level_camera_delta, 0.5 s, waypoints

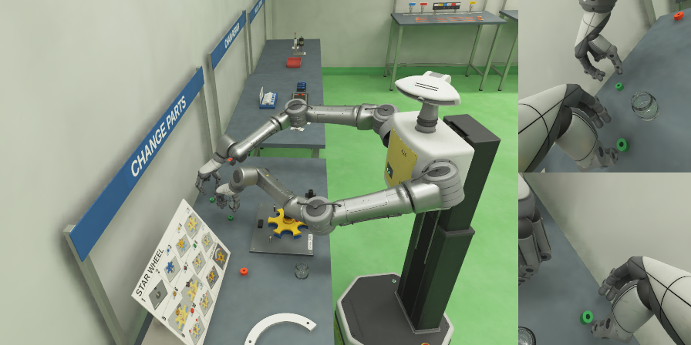R -272 997 1346, 0 100 0, -94 0 -33, 42, tips 14 22 134, 25 80 135, 6 80 135, -11 44 71. L -178 997 1217, 0 100 0, 86 0 -51, 42, tips 14 -22 134, 26 -79 135, 7 -80 135, -11 -43 71. Base. Camera 1070, -3 56 83, 100 5 0

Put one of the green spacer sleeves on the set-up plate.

R500500500500500500501t500500500i500500500m500500500r500500500 L500554500500500500499t500500500i500500500m500501500r500500499 B500500500
